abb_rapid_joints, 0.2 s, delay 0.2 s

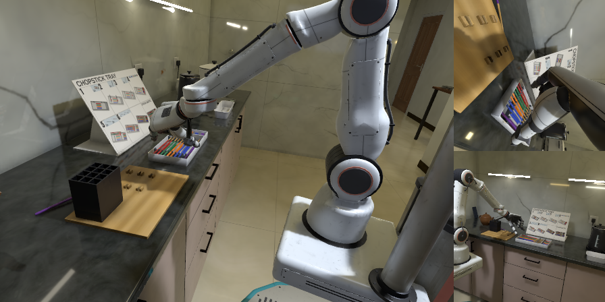R joints -5 5 124 -92 31 41, 634 -88 939, 13 -65 -75, 98 21 0, 98, tips 21 -16 175, 21 144 178, 9 62 106, -14 57 94, -30 55 85. Torso joints 440. Base. Camera 162 647 1309, 31 -85 -42, -92 -37 9
MoveAbsJ [-4.8,5.1,124.0,-91.7,31.1,41.4], vmax, fine, tool0;
g_MoveTo 97.7;
Set_thumb [21.3,-16.2,175.0];
Set_index [21.2,144.0,177.6];
Set_middle [9.1,61.7,105.8];
Set_ring [-14.3,56.7,93.8];
Set_little [-30.2,55.4,84.6];
Set_torso [440.0];
Set_base [0.0,0.0,0.0];

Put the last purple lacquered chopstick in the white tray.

MoveAbsJ [-7.2,5.3,119.5,-80.0,34.2,31.3], vmax, fine, tool0;
g_MoveTo 89.1;
Set_thumb [21.4,-7.9,176.1];
Set_index [21.2,137.0,177.6];
Set_middle [8.3,61.9,105.8];
Set_ring [-14.4,56.7,94.0];
Set_little [-29.8,55.4,84.7];
Set_base [0.1,0.0,0.0];
